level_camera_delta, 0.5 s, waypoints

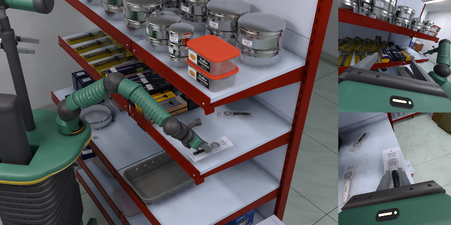R 165 1240 1451, 61 71 35, 49 1 -87, 28. L -711 1024 2012, 99 15 5, 5 -2 -100, 110. Base. Camera 1709, 0 59 81, 100 0 0

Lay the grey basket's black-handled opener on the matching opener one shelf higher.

R630509611503514494496 L500500500500500500500 B500500500
